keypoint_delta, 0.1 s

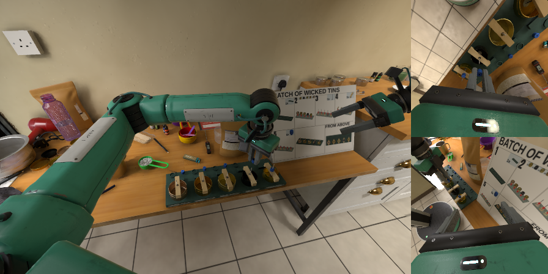R 448 284 443, -72 64 27, 35 0 94, 100. L 164 391 375, 10 99 9, -67 0 74, 13. Base. Head 18 38. Camera 517, 0 62 79, 100 0 0

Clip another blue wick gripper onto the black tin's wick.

R500500500 L499507496511500490494500509 B500500500 E499500
